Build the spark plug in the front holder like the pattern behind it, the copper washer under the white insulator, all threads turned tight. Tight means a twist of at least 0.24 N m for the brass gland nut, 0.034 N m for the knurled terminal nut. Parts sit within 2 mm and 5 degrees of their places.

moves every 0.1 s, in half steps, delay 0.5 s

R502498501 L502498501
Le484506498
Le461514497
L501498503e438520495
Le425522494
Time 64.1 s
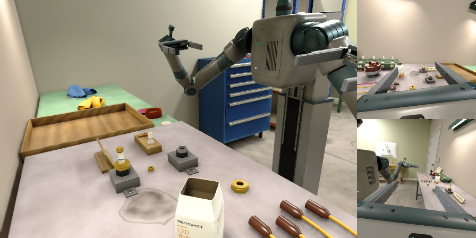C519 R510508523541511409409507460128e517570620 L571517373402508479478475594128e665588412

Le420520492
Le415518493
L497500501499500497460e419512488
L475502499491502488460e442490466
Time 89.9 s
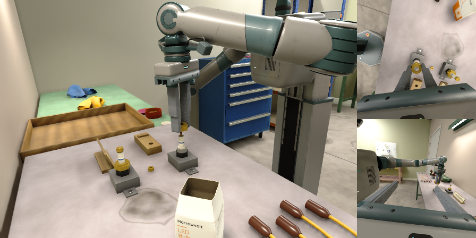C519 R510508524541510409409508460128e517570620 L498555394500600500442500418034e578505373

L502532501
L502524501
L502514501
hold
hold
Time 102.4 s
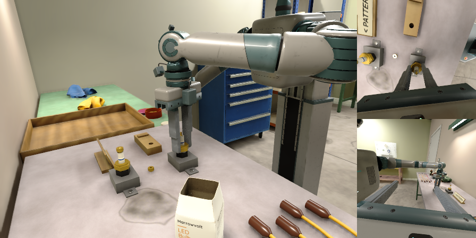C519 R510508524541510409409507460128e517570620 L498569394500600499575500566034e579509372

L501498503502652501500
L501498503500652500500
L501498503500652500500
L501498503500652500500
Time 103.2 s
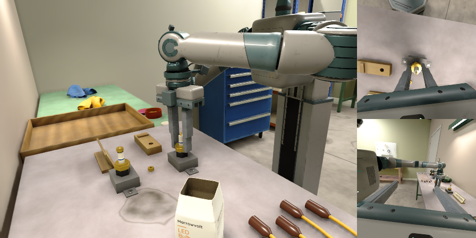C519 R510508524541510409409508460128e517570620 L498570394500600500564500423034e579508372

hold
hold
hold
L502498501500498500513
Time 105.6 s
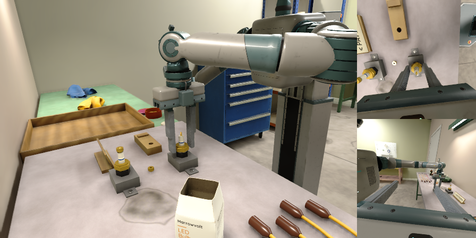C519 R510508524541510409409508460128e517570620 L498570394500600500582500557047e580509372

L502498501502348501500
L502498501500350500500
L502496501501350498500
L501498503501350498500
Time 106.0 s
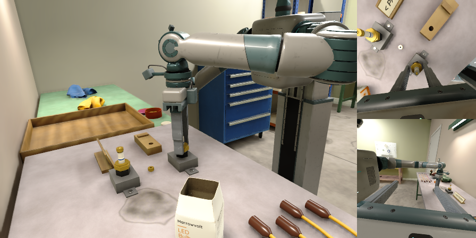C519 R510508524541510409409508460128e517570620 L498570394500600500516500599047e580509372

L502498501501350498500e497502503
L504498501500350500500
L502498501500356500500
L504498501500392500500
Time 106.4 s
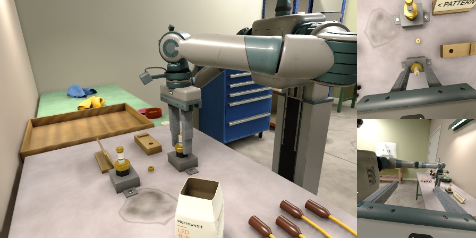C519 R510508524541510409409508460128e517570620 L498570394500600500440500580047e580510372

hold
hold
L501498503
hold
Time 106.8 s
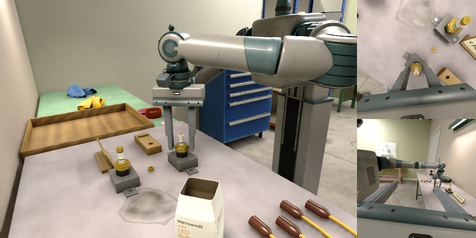C519 R509508524541510409409508460128e517570620 L498570394500600500401500513047e579511372

hold
L502498501500502500480
L502498501500512500500
L502498501500550500500
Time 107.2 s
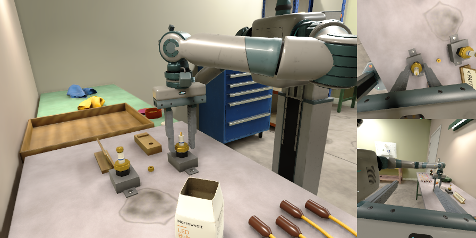C519 R510508524541510409409508460128e518570620 L498570394500600500405500468047e580511372

L502498501500592500500
L502498501499624502500
L502498501499640502500
L502498501499648502500
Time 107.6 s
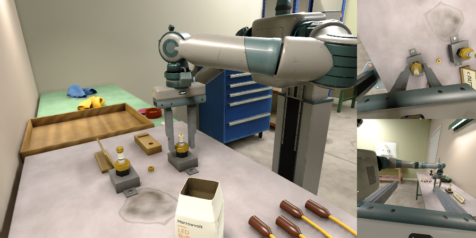C519 R510508524541510409409508460128e518570620 L498570394500600500406500467045e580511372

L502498501499650502500e496488501
L502498501499650502500
L502498501499650502500
L502498501499650502500
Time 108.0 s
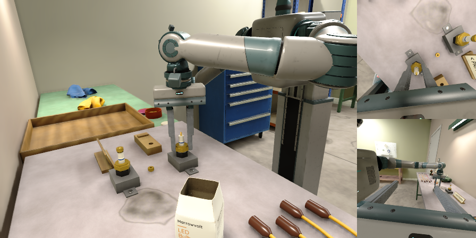C519 R510508524541510409409507460128e518570620 L498570394500600500400500503034e579511372

L502498501499652502500
L502498501501652503500
L502498501501652503500
L502498501501650503500
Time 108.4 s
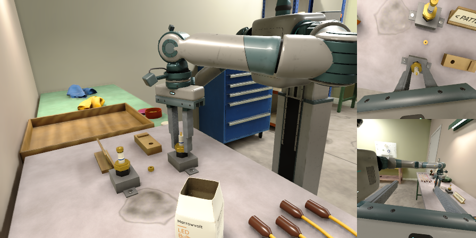C519 R510508524541510409409507460128e517570620 L498570394501600500431500573034e579510372

L502498501501650503500
L502498501501650503500
L502498501501650503500
L502498501501650503500e503494499
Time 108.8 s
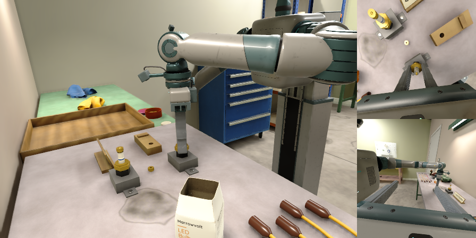C519 R509508524541510409409508460128e517570620 L498570394501600500505500600034e579509372

L502498501501650503500
L502498501502652501500
L502498501502652501500
L502498501502652501500
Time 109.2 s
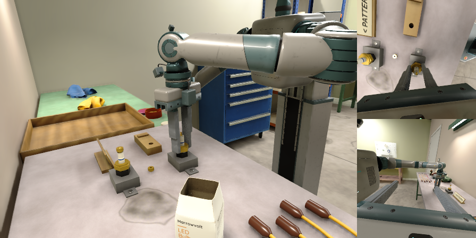C519 R510508524541510409409508460128e517570620 L498570394501600499575500566034e579509372

L502498501502650501500
L502498501502650501500
L502498501502650501500
L502498501502650501500
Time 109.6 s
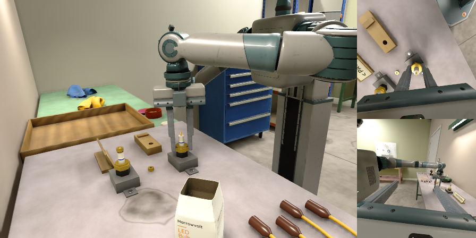C519 R510508524541510409409507460128e517570620 L498570394500600499600500493034e579508372

L502498501502644501500e497494501
L502498501502606501500
L502498501502564501500
hold
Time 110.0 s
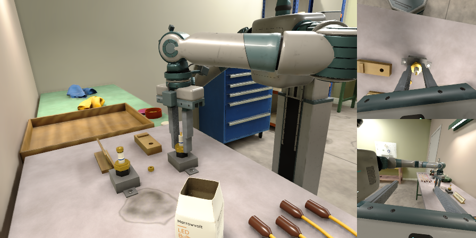C519 R510508524541510409409508460128e517570620 L498570394500600499564499423034e580508372

hold
hold
hold
L502498501500496500513
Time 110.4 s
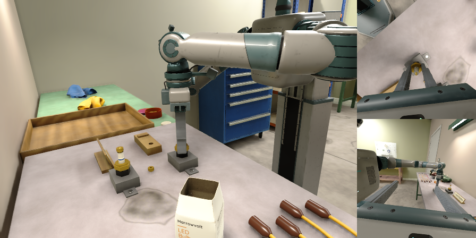C519 R510508524541510409409508460128e518570620 L498570394500600499494499400034e580507372

L502498501500486500500
L502498501503450499500
L501498503503408499500
L501498503502376501500
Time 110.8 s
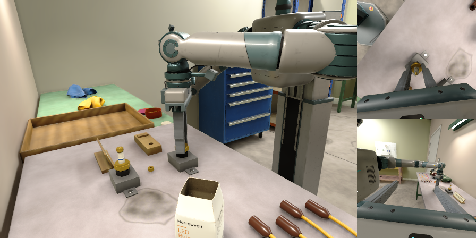C519 R510508524541510409409508460128e518570620 L498570394500600500482499402034e580507372

L501498503500360500500
L503498503500354500500
L504498501501350498500
L502498501500350500500
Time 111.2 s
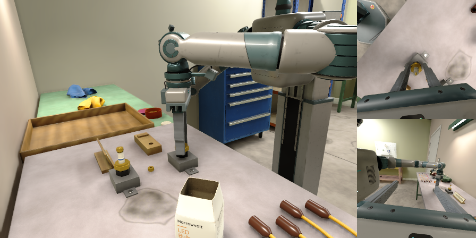C519 R510508523541510409409508460128e518569620 L498570394500600500490500401047e580507372

L502498501500348500500e497500501
L502498501500350500500
L502496501502350501500
L502496501502350501500
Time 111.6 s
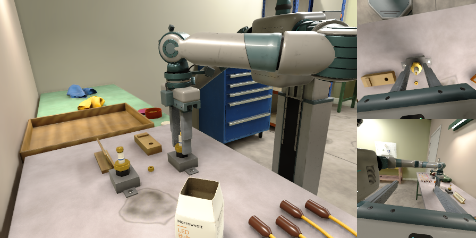C519 R510508524541510409409508460128e518569620 L498570394500600500555500416047e580508372

L502498501502348501500
L502498501501348498500
L501498503501348498500
L501498503501350498500
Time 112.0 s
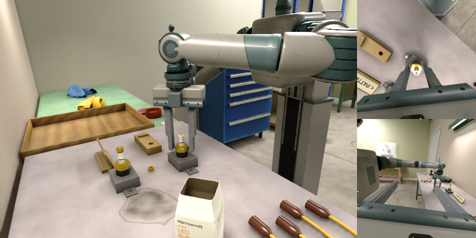C519 R510508524541511409409507460128e517570620 L498570394500600500598500481047e580508372

L501498503500350500500e495498502
L502498501500350500500
L502498501500350500500
L504498501500350500500
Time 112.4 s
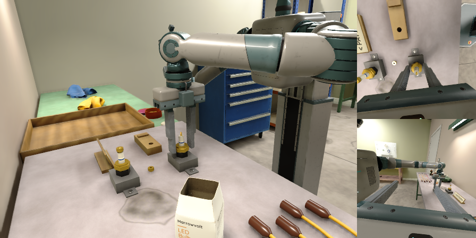C519 R510508524541510409409507460128e517570620 L498570394500600500582500558047e580509372

L502498501500348500500
L502498501500348500500
L502498501500348500500
L502498501500350500500
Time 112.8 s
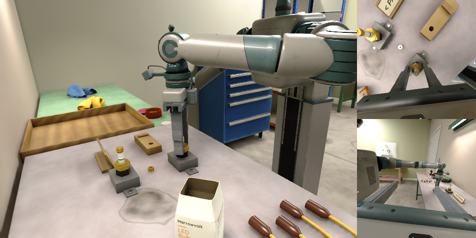C519 R509508524541510409409508460128e517570620 L498570394500600500515500599047e579509372

L501498503500350500500
L501498503501350498500
L501498503501356498500
L502498501500394500500
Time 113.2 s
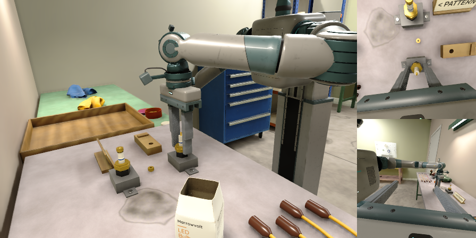C519 R510508524541510409409508460128e517570620 L498570394500600500440500580047e580510372

L502498501500436500500
hold
hold
hold
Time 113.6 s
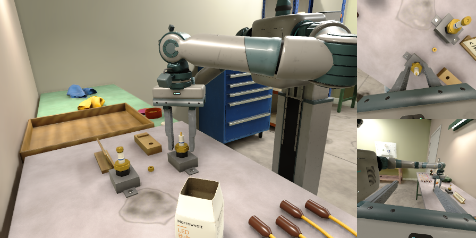C519 R510508524541510409409508460128e517570620 L498570394500600500401500512047e579511372

hold
L502498501500504500480
L504498501500514500500
L502498501499550502500e496490501
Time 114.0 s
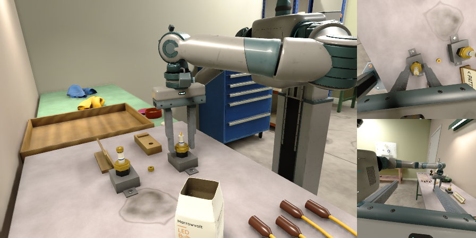C519 R510508524541510409409508460128e517570620 L498570394500600500406500467047e579512372

L502498501499592502500
L502498501499624502500
L502498501499640502500
L502498501499646502500
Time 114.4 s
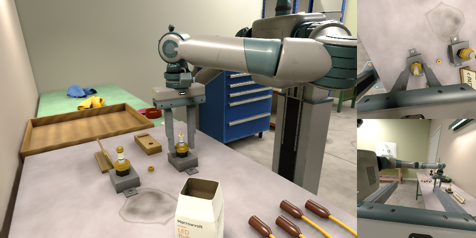C519 R510508524541510409409508460128e517570620 L498570394500600500406500466034e579512372

L502498501499648502500
L502498501499650502500
L502498501501650503500
L502498501501650503500
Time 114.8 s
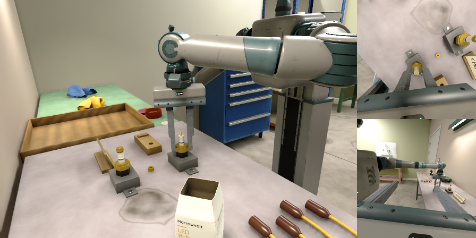C519 R510508524541510409409508460128e517570620 L498570394500600500400500502034e579511372

L502498501501650503500
L502498501501650503500e503492499
L502498501501650503500
L502498501501650503500
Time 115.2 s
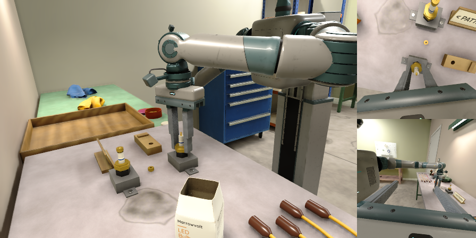C519 R510508524541510409409508460128e517570620 L498570394501600500430501572034e579510372

L502498501501650503500
L502498501501650503500
L502498501502650501500
L502498501502650501500
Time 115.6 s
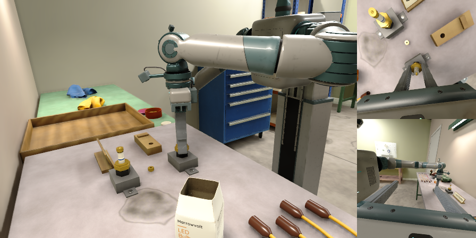C519 R510508524541510409409508460128e517570620 L498570394501600499503501600034e579510372

L502498501502650501500
L502498501502652501500
L502498501502652501500
L502498501502654501500e497496501
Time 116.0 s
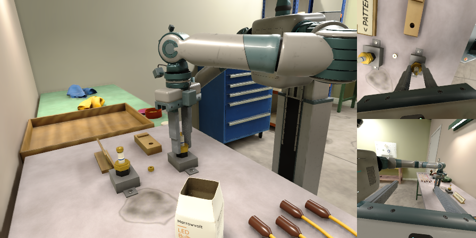C519 R509508524541510409409507460128e517570620 L498570394500600499573500568034e579509372

L502498501502652501500
L502498501500638500500
L502498501500616500500
L502498501500582500500
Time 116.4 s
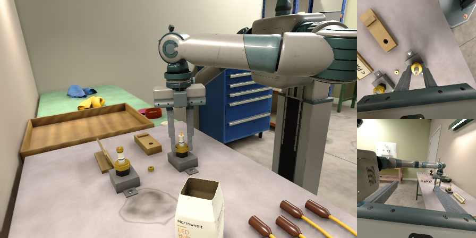C519 R510508524541510409409508460128e517570620 L498570394500600499600500497034e580509372

hold
hold
L505498504
hold
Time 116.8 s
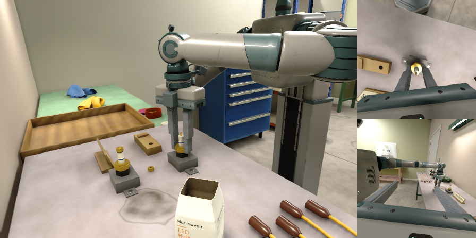C519 R510508524541510409409507460128e517570620 L498570394500600500572500430034e580508372

hold
L506498502500514500510
L506498502500514500509
L504494501500508500500
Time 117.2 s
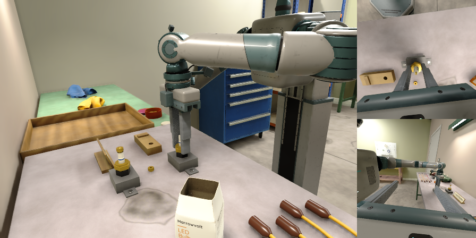C519 R509508524541510409409508460128e517570620 L498570394500600500549500413036e580508372

L501472503500490500500
L501444503500468500500
L499416502500432500500
L496402499500400500500
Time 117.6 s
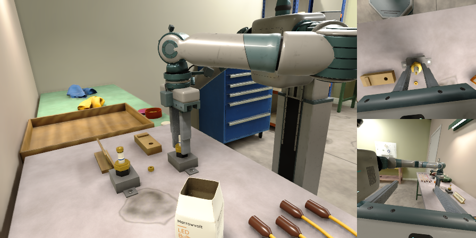C519 R509508524541510409409508460128e517570620 L498570394500600500547500412046e580508372

Re497500497 L483404494500376500500e474454514
L467418490500364500500e465456521
L452446485501358498500
L439474480501358498500
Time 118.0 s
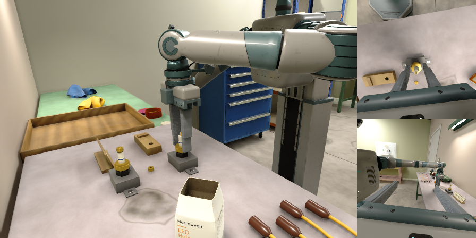C519 R510508523541510409409508460128e517570620 L498567394500600500549500413045e580507372

L435502479500358500500
L436524477500358500500
L442542479499356502500
L447552481500356500500
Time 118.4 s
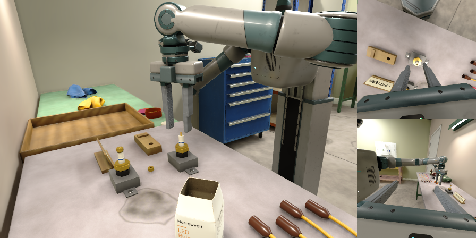C519 R510508524541511409409507460128e517570620 L496553393500600500589500454045e577500373

L455564484500358500500
L464574489500358500500
L477582492498362499500
L489586496497370501500
